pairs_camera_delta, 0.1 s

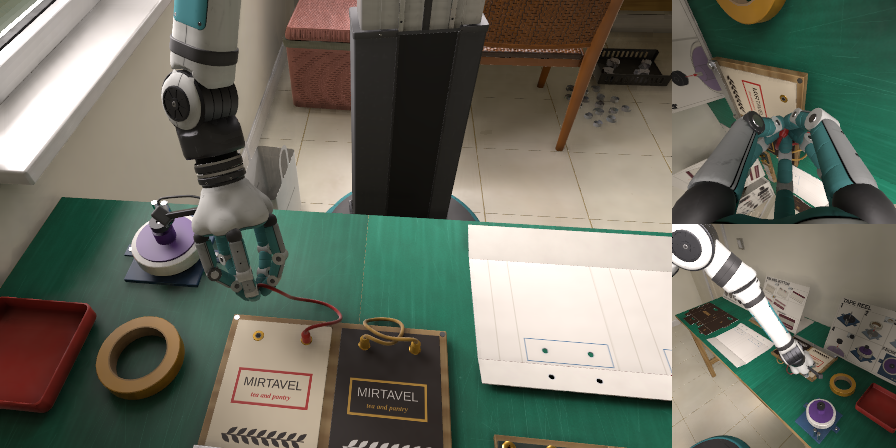R -111 86 636, 20 94 28, 88 -30 38, 8, tips 0 -10 146, 11 -5 144, 7 10 146, -7 12 145, -11 -4 145. Base. Camera 615, -3 -65 -76

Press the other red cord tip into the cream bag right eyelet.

position x=+3 y=+12 z=-5 rotation rx=+3.9 ry=+2.3 rz=-6.1 grip=-1 thumb thumb_x=+0 thumb_y=+18 thumb_z=-12 index index_x=-21 index_y=+8 index_z=-16 middle middle_x=-16 middle_y=-23 middle_z=-20 ring ring_x=+13 ring_y=-21 ring_z=-17 little little_x=+24 little_y=+8 little_z=-18 | base forward=+0 left=+0 turn_left=+0.0
